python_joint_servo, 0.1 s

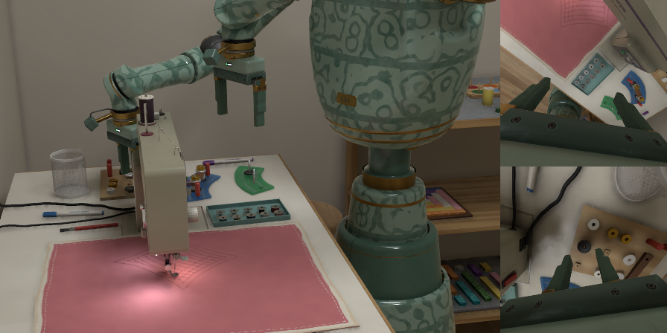R joints 33 32 -24 71 74 -110 43, 483 -372 59, -2 1 -100, 2 -100 -1, 41. L joints 107 0 -116 90 -97 76 -117, 410 -43 252, 0 0 -100, 0 -100 0, 110. Torso joints 400. Base. Camera 1397 1222 696, -59 -74 -33, -78 63 -2
right.servo_j([0.571, 0.566, -0.423, 1.238, 1.299, -1.912, 0.749])
right.gripper.move(0.041)
left.servo_j([1.871, 0.001, -2.024, 1.577, -1.698, 1.333, -2.049])
left.gripper.move(0.110)
torso.move(0.400)
base.move(0.000, 0.000, 0.000)

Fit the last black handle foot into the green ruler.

right.servo_j([0.582, 0.545, -0.434, 1.169, 1.242, -1.835, 0.687])
left.servo_j([1.871, 0.001, -2.024, 1.577, -1.698, 1.333, -2.050])
